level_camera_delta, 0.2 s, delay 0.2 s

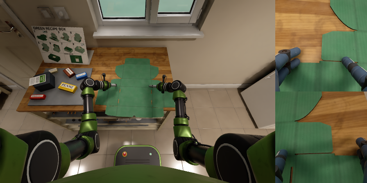R 175 805 514, -3 83 56, 100 3 1, 126, tips 0 -75 146, 12 74 147, -12 76 146. L -228 803 527, 6 82 57, 100 -2 -7, 79, tips 0 49 146, 12 -47 147, -12 -48 146. Base. Head 0 60. Camera 1647, 0 87 50, 100 0 0

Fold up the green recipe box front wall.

R497502448499497502500t500500500i500500500m500496502 L498504433498496499501t500500500i500500500m500500501 B500500500 E500500
